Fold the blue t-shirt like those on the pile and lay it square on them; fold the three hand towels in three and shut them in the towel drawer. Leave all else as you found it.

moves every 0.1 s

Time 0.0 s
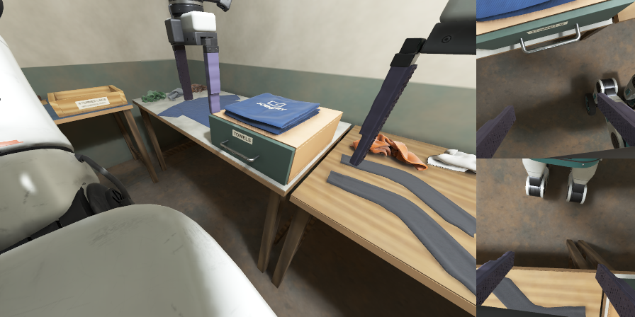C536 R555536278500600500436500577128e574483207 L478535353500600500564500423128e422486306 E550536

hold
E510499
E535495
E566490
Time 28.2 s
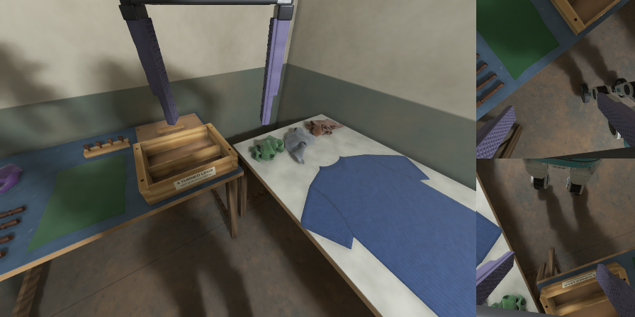C543 R495533301500600500400500500128e562479270 L388532289500600500600500500128e388483216 E500543

R501500501 L501500501 B500500453
B500500446
R501500500 B500500440
B499500435
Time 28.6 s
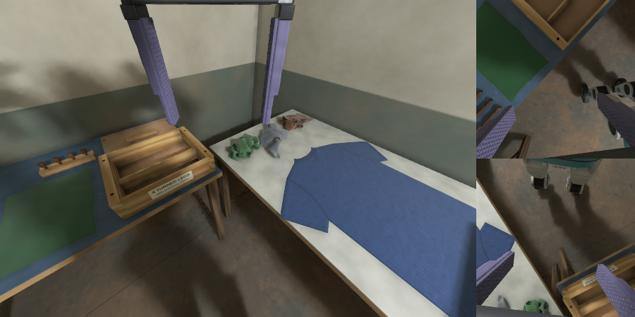C543 R495533301500600500400500500128e562479270 L388532289500600500600500500128e388483216 E500543

L500500500 B500500431
L500500501 B500500427
B500500423
B500500421
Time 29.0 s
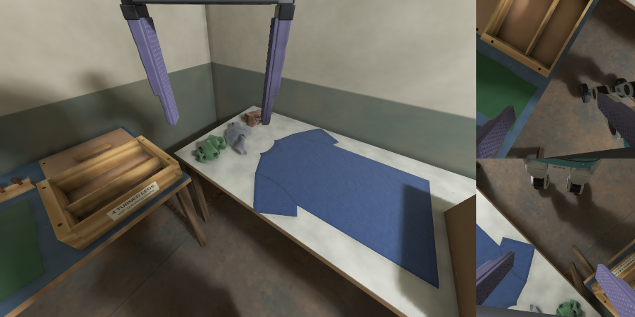C543 R495533301500600500400500500128e562479270 L388532289500600500600500500128e389483216 E500543

B500500420
B500500420
B500500421
B500500423
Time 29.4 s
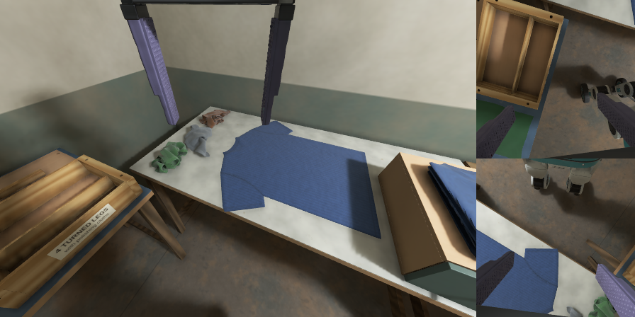C543 R495533301500600500400500500128e562479270 L388532289500600500600500500128e388483216 E500543

B500500425
B500500429
B500500433
B500500438
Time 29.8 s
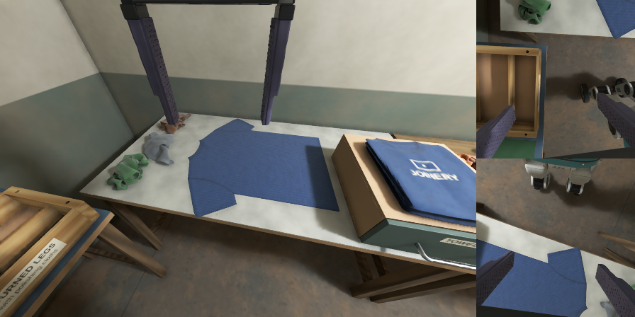C543 R495533301500600500400500500128e562479270 L388532289500600500600500500128e388483216 E500543

B500500444
L500500499 B500500451
B500500458
B500500466
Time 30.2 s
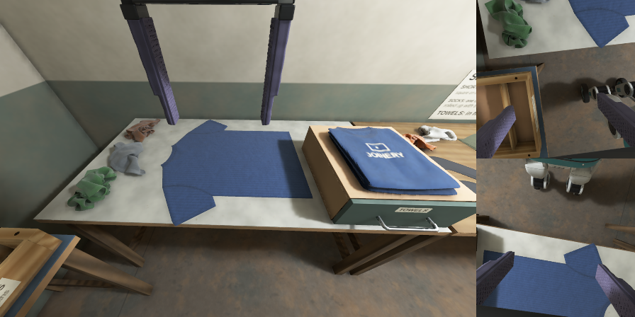C543 R495533301500600500400500500128e562479270 L388532289500600500600500500128e388483216 E500543

B500500474
R499500500 L499500499 B500500482
B500500491
L499500499
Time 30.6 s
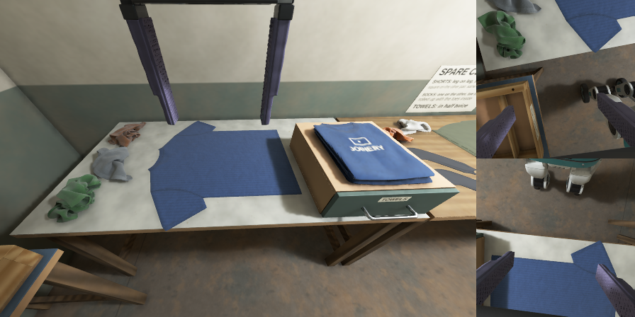C543 R495533301500600500400500500128e562479270 L388532289500600500600500500128e388483216 E500543

hold
hold
R500500500
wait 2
R500502500 L500502500
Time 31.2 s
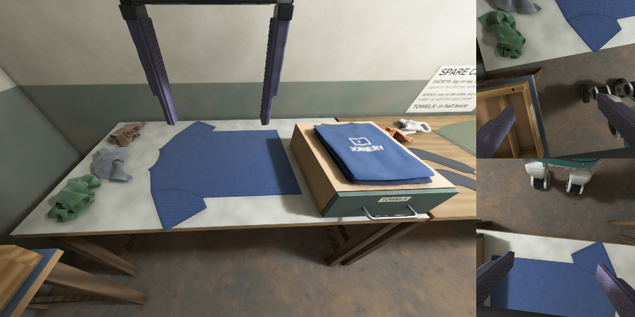C543 R495533301500600500400500500128e562479270 L388532289500600500600500500128e388483216 E500543

R500508500e500508500 L500508500e500508500
R500516500e500517500 L500516500e500517500
R500523500e500522500 L500523500e499522500
R500526500e501522501 L500526500e498523499
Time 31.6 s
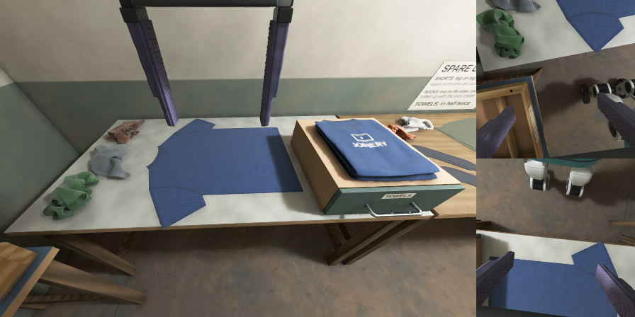C543 R495534301500600500400500500128e562480270 L388533289500600500600500500128e388484216 E500543

R500524500e501521501 L500524500e499521500
R500520500e500520500 L500520500e500519500
R500519500e500520500 L500519500e500519500
R500518500e500520500 L499518500e501519501
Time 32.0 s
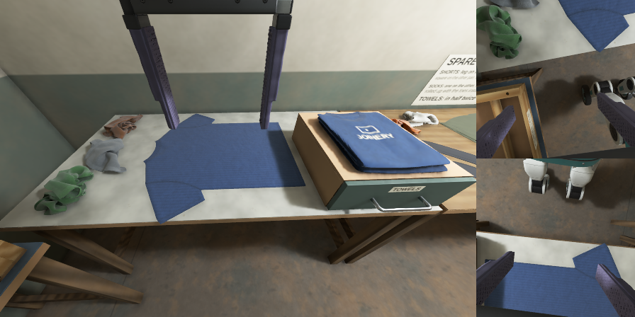C543 R495535301500600500400500500128e562480270 L388534289500600500600500500128e388484215 E500543

R500513500e498519498 L499513500e502518502
hold
L501500500
R500500500 L501500500
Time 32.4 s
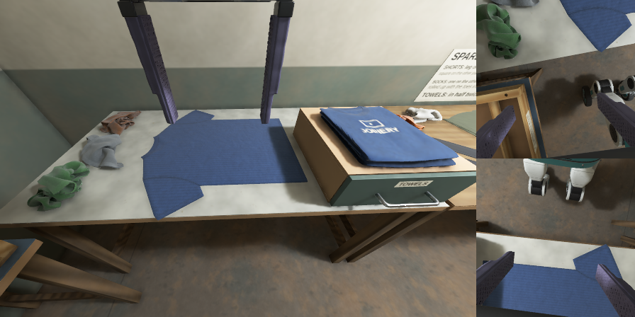C543 R495532301500600500400500500128e562479270 L388531289500600500600500500128e388483216 E500543

hold
hold
hold
L499501499500499500500
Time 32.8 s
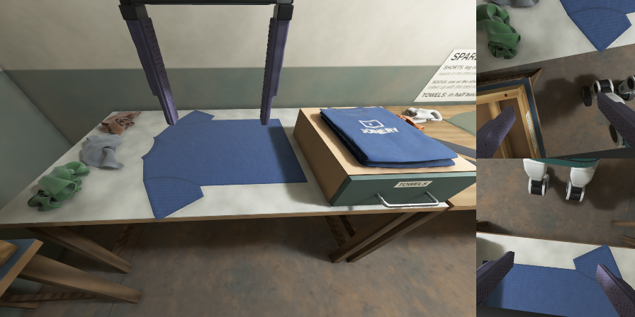C543 R495533301500600500400500500128e562479270 L388532289500600500600500500128e388483216 E500543

L496504497500497500500
L492508495500493500500
L488512493499490499500e490511495
L486516492499487499500e486516494
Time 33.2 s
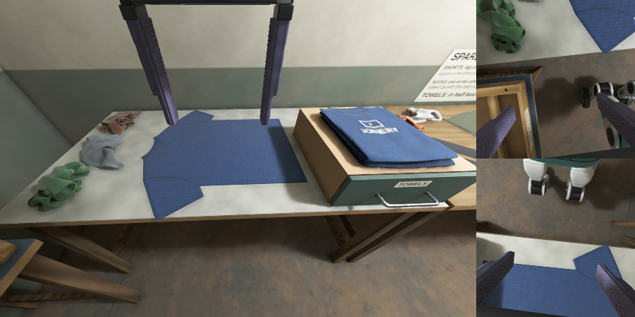C543 R495533301500600500400500500128e562480270 L384535287500600500600500510128e386486214 E500543

L485522490498485499500e485518492
L485526489498483499500e484520492
L485530489498480499500e483524492
L486534489497479500500e482528493
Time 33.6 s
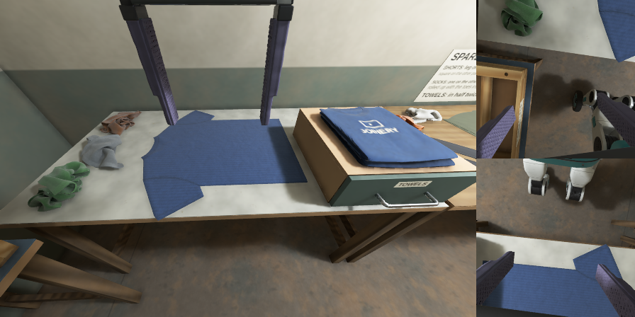C543 R495533301500600500400500500128e562480270 L378546282503600498593498536128e378495210 E500543

L490539491497479500500e482531496
L494543495497478499500e481536500
L500546499497478499500e481540503
L508549504497481498500e482544507
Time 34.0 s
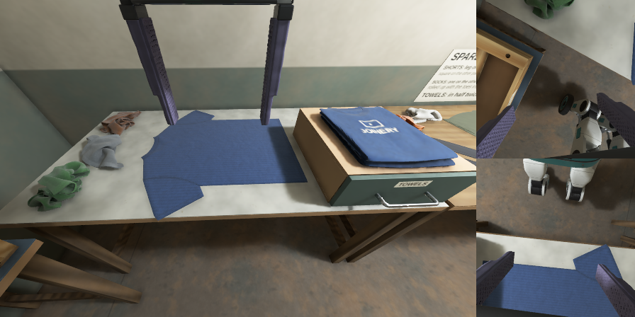C543 R495533301500600500400500500128e562480270 L375565280505600495576500565128e370511209 E500543

L517547511499485495500e485544512
L524543518500491493500e488542516
L530538522501496491500e492536521
L536533524501499490500e494532524
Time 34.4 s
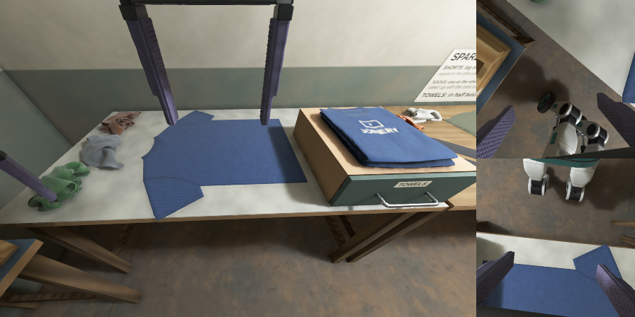C543 R495533301500600500400500500128e562479270 L385585287516599495564493576128e365529216 E500543

L541528526501501491500e496529528
L544523527501503493500e500524533
Re501500500 L546520526500505495500e502519535
L545515525501505497500e505513538
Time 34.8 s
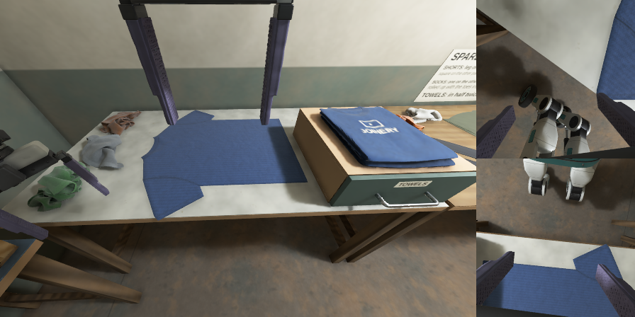C543 R495533301500600500400500500128e562479270 L404596298527596494566486574128e365541230 E500543

Re500500500 L546511526501506499500e507505539
L543509521501506501500e509498539
L537505518502506503500e510494535
L532504515502506504500e511492532
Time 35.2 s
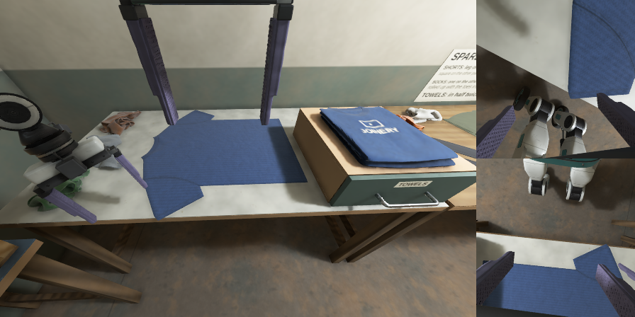C543 R495533301500600500400500500128e562479270 L423600308525597493573486567128e369541247 E500543

Re501499500 L527503514502505505500e512487529
L522501513502504506500e513484526
L517500511503504507500e513484523
L512499510503503507500e512481518
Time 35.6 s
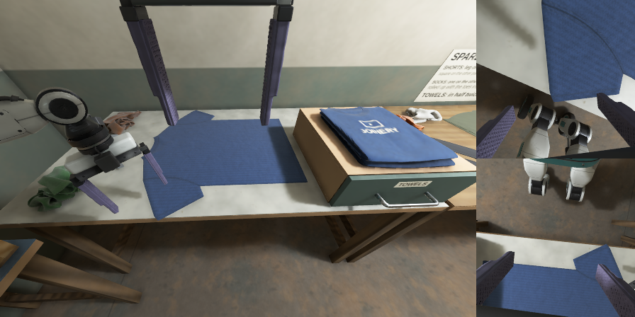C543 R495533301500600500400500500128e562479270 L433601313515599495578492561128e374535260 E500543

L508498509503502507500e511482515
L505498507503502507500e510485512
L503499506502502506500e509486510
L502498505502501505500e508488508
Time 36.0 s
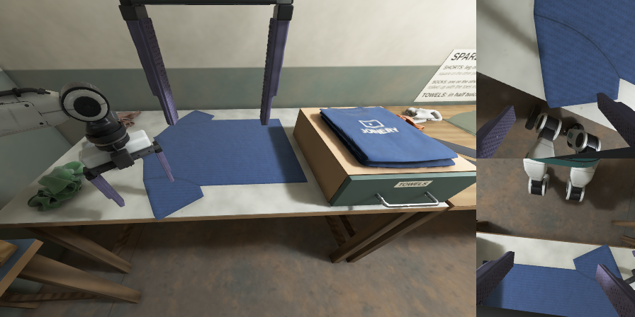C543 R495533301500600500400500500128e562479270 L436600317504600498581498559128e379527266 E500543

L501498504502500504500e506489505
L500499503e503494502
Le502497501
hold
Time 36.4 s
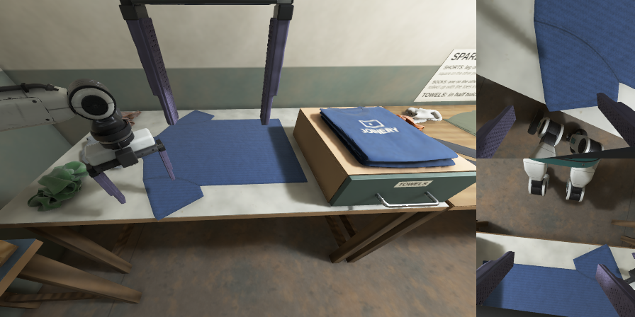C543 R495533301500600500400500500128e562479270 L436599318500600500581500559128e381524267 E500543

hold
R506501504500503500500
R513502508500507500492 L500500500500500501495
R520504513500511500500
